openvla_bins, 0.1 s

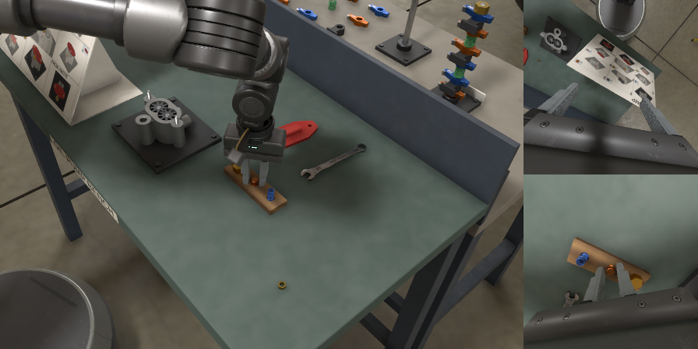R -14 7 1068, -2 69 72, -99 -14 10, 22. L -446 -538 1005, -2 70 72, -86 -38 34, 110. Base. Camera 803, 2 -70 -72

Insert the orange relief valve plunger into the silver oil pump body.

128 128 128 128 128 128 16 128 128 128 128 128 128 255 128 128 128
